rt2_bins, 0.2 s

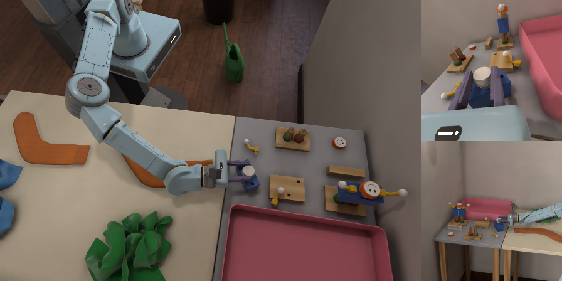R 697 -362 76, 92 40 0, 40 -92 1, 33. Camera 713 -565 701, -22 38 -90, 91 40 -5

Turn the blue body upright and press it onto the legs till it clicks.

0 127 127 129 128 128 128 89
